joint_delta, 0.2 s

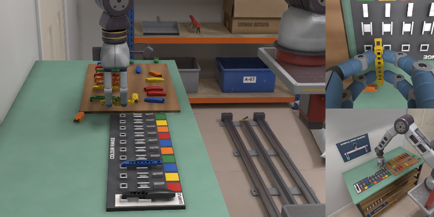R joints -20 43 101 0 37 -71, 809 192 66, -1 -1 -100, -1 100 -1, 7, tips 18 -12 146, 18 11 146, -18 12 146, -18 -12 146. Torso joints 434. Base. Camera 797 1325 511, -8 -92 -38, -100 8 2

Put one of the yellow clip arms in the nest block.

R444513471508519550493t500508497i500489495m500488495r500513495 B500500500
